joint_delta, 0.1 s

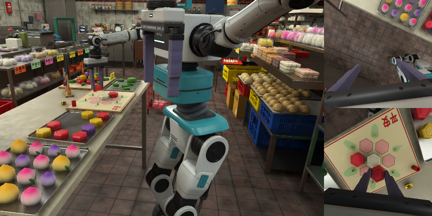R joints 108 100 -115 113 -96 83 -98, 315 -493 90, 1 1 -100, 92 39 1, 45. L joints 9 117 8 113 122 -95 25, 325 407 323, 0 0 -100, 0 -100 0, 128. Torso joints 377. Base. Camera 562 933 467, -40 -85 -34, -91 41 2

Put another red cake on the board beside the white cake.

R513565498481481517379498 L499501501499500500500500 B500500500
